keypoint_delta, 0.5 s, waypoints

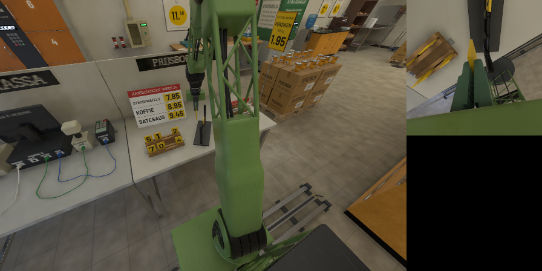R -47 509 756, -1 100 0, 100 1 9, 4. Base. Camera 760, 0 70 72, 100 0 0

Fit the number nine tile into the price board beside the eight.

R542499523506500506497500497 B500500500
